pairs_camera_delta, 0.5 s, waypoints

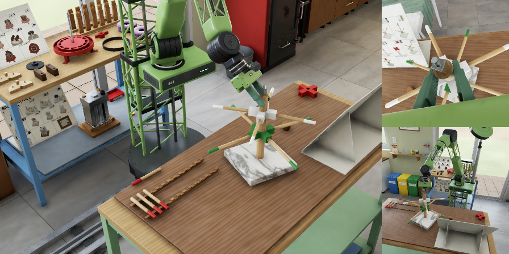R 259 -81 1596, 61 79 7, -56 50 -67, 29. Base. Camera 1972, -4 -81 -58

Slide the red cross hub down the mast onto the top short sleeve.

position x=-5 y=-4 z=+1 grip=+15 | base forward=+0 left=+0 turn_left=+0.0
